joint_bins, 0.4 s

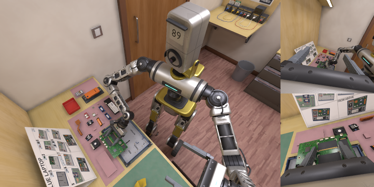R joints 41 47 -78 117 -4 -78 -89, 469 -199 67, 77 -16 -61, -21 -98 -1, 72. L joints 63 40 -8 85 -54 89 -38, 453 205 530, 4 -100 -7, -100 -4 -3, 110. Torso joints 457. Base. Camera 596 182 1020, -46 -38 -80, -61 79 -3

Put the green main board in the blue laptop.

107 145 118 150 103 123 144 148 128 128 128 128 128 128 128 255 128 128 128 128
